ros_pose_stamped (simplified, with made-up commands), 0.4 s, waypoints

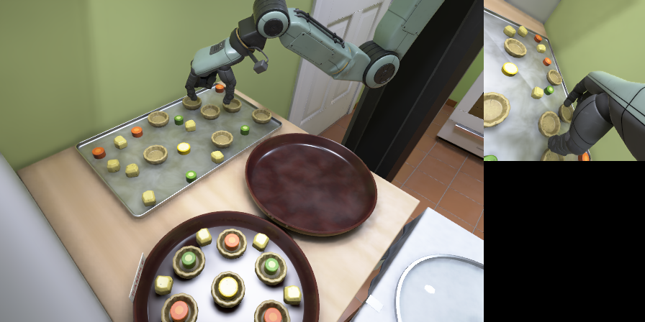R 518 -329 69, -11 -14 -98, 66 -75 3, 45, tips 20 12 149, 20 100 150, 8 53 90, -13 49 80. Base. Camera 969 167 511, -54 -44 -71, -68 73 7
pose: {position: {x: 0.5182, y: -0.3287, z: 0.0688}, orientation: {x: 0.933, y: 0.348, z: -0.076, w: 0.047}}
gripper: {position: 0.0447}
thumb: {thumb_x: 0.0197, thumb_y: 0.0125, thumb_z: 0.1487}
index: {index_x: 0.0196, index_y: 0.0998, index_z: 0.1501}
middle: {middle_x: 0.0082, middle_y: 0.0527, middle_z: 0.0899}
ring: {ring_x: -0.0131, ring_y: 0.0488, ring_z: 0.0797}
base: {forward: 0.0000, left: 0.0000, turn_left: 0.000}

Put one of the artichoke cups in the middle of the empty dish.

pose: {position: {x: 0.5181, y: -0.3296, z: 0.0355}, orientation: {x: 0.933, y: 0.348, z: -0.075, w: 0.046}}
gripper: {position: 0.0445}
thumb: {thumb_x: 0.0197, thumb_y: 0.0135, thumb_z: 0.1487}
index: {index_x: 0.0196, index_y: 0.0995, index_z: 0.1501}
middle: {middle_x: 0.0082, middle_y: 0.0527, middle_z: 0.0900}
ring: {ring_x: -0.0131, ring_y: 0.0490, ring_z: 0.0798}
